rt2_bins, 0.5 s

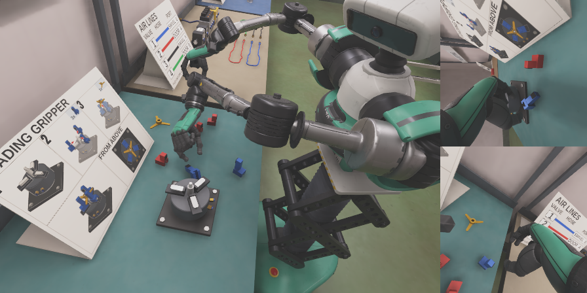R 513 -307 150, 1 0 -100, 95 -32 1, 41, tips 15 19 124, 24 75 125, 6 75 125, -10 40 66, -21 39 60. L 493 28 77, -42 51 -75, -79 -62 1, 20, tips 15 -22 124, 16 -71 125, 6 -43 74, -10 -40 66, -21 -39 59. Base. Camera 461 548 634, -7 -71 -70, -99 0 10

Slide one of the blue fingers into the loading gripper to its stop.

0 128 128 128 128 128 128 146 128 128 128 128 128 128 128 128 128 128 128 128 128 128 128 128 128 126 139 134 131 201 128 128 128 128 128 128 128 128 128 128 128 128 128 128 128 128 128 128
